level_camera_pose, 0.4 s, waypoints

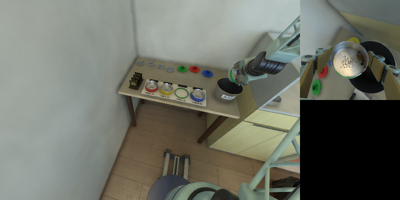R 616 539 650, 32 71 63, 19 60 -78, 98. Base. Camera 758, 0 79 62, 100 0 0
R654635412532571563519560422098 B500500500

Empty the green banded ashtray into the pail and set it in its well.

R656635411535571562514561422088
